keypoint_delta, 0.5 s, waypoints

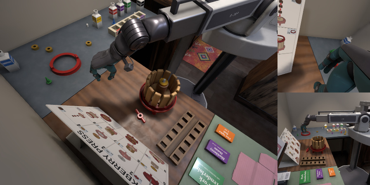R -97 453 346, -1 100 1, -100 -1 -2, 28, tips 15 26 122, 24 69 123, 7 69 123, -8 31 78, -18 32 70. Base. Camera 641, 9 85 53, 99 -10 0

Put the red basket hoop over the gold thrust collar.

R381558646499499515506500481t500499500m500500500r500500500l500500500 B500500500
